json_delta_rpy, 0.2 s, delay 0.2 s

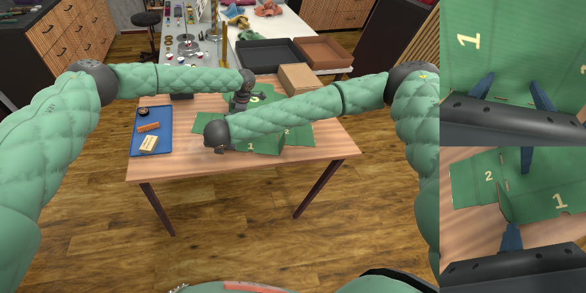R 658 -59 40, 49 -12 -87, -23 -97 0, 0. L 822 -155 15, 0 0 -100, -97 23 0, 76. Head -5 50. Camera 139 -8 667, 63 -5 -77, -8 -100 0

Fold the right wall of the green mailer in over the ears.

{"right": {"position": {"x": 27.9, "y": -6.4, "z": 12.5}, "rotation": {"roll": 0.2, "pitch": 0.2, "yaw": 0.2}}, "left": {"position": {"x": 0.3, "y": 0.1, "z": -0.3}, "grip": 0.70}}
